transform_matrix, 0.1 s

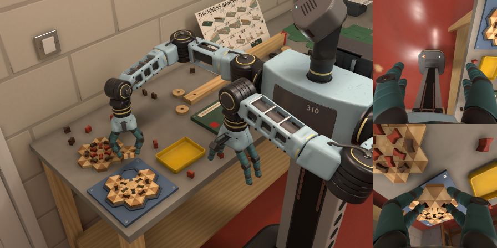R 403 -463 83, 11 18 -98, -84 54 0, 42, tips 18 -29 130, 19 30 131, -19 29 131, -19 -29 131. L 345 -51 245, 0 0 -100, 0 -100 0, 112, tips 19 66 131, 19 -66 131, -19 -66 131, -19 66 131. Base. Camera 974 441 1001, -54 -58 -61, -71 70 -3
right matrix: -0.530 -0.841 0.110 0.403 -0.822 0.541 0.176 -0.463 -0.207 0.003 -0.978 0.083; gripper: 0.042; thumb: 0.018 -0.029 0.130; index: 0.019 0.030 0.131; middle: -0.019 0.029 0.131; ring: -0.019 -0.029 0.131
left matrix: 1.000 0.000 -0.001 0.345 0.000 -1.000 0.002 -0.051 -0.001 -0.002 -1.000 0.245; gripper: 0.112; thumb: 0.019 0.066 0.131; index: 0.019 -0.066 0.131; middle: -0.019 -0.066 0.131; ring: -0.019 0.066 0.131
base: 0.000 0.000 0.000

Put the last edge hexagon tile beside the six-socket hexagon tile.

right matrix: -0.497 -0.859 0.121 0.431 -0.834 0.511 0.205 -0.430 -0.238 0.001 -0.971 0.069; gripper: 0.027; thumb: 0.018 -0.024 0.130; index: 0.019 0.021 0.129; middle: -0.019 0.022 0.129; ring: -0.019 -0.021 0.129
